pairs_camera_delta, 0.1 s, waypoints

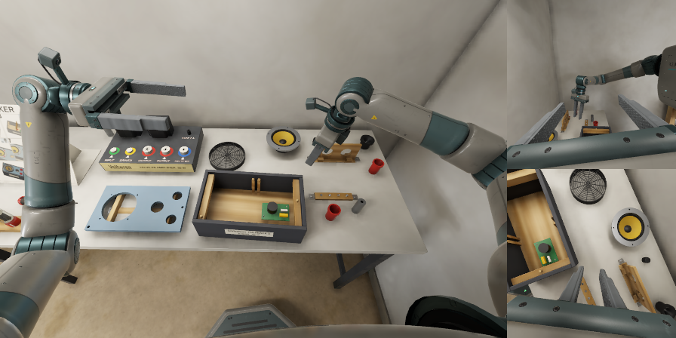R 198 -40 738, -14 49 86, 55 -69 48, 38. L -172 -133 465, 100 6 4, -1 70 -72, 128. Base. Camera 725, 0 -62 -79

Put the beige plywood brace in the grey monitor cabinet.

R: position x=+67 y=-47 z=+39 rotation rx=-2.9 ry=-5.7 rz=-15.3 | L: position x=+0 y=+0 z=+0 rotation rx=+0.1 ry=+0.0 rz=+0.0 | base forward=+0 left=+0 turn_left=+0.0
